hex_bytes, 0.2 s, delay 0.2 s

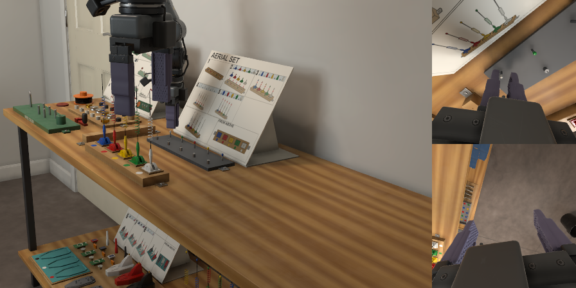R -102 168 784, 0 100 0, -40 0 -92, 94. L -129 432 1661, 0 100 -1, -25 -1 -97, 17. Base. Camera 1268, 1 29 96, 100 -2 0

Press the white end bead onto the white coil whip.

8008008008008008000008067FD80E800800800D09800800800
